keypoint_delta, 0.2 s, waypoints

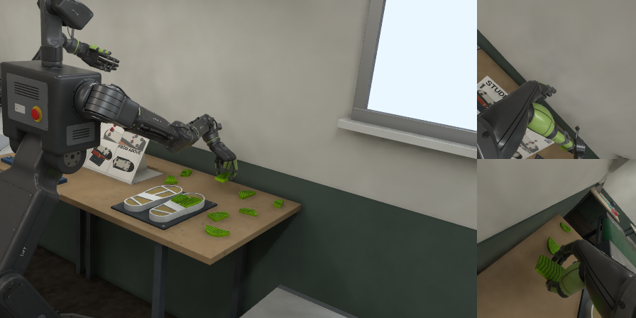R 10 679 1935, 0 100 0, 92 0 -40, 37, tips 15 19 124, 23 71 125, 6 73 125, -10 42 57, -22 41 51. L -498 282 2136, 98 16 -15, -7 -43 -90, 96, tips 15 12 123, 21 -106 124, 4 -106 125, -13 -107 122, -28 -104 102. Base. Camera 1545, 3 30 95, 100 -9 0

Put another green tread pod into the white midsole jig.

R489496492510500489487500513t501517497i499492498m500492498r500500500l500500500 L500500500500500500500500500 B500500500
